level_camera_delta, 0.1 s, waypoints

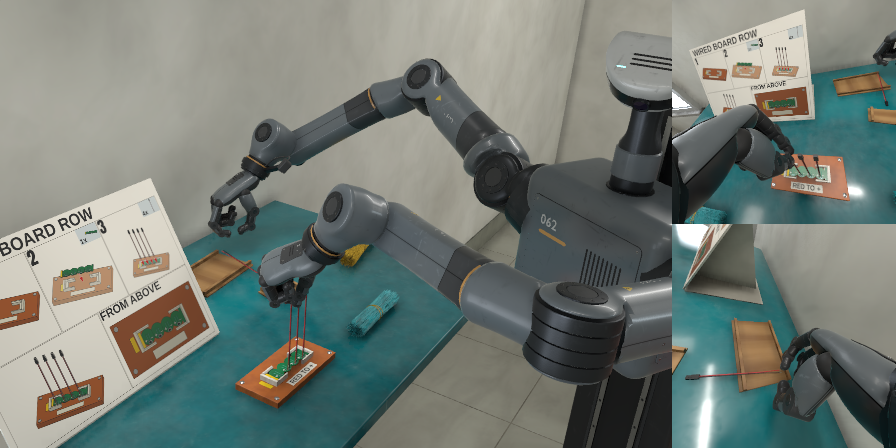R -179 710 1441, 9 98 -15, -93 3 -36, 6, tips 17 30 108, 25 62 109, 6 44 75, -13 41 67. L -40 610 1022, 9 95 29, 100 -8 -6, 0, tips 17 -38 123, 24 -52 125, 6 -45 64, -14 -43 56. Camera 764, 2 42 91, 100 -5 0

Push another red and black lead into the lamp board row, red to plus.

R499500499500500500501t500500500i500500500m500500500r500500500 L500498500500500500500t502491498i499509496m500500500r500500500
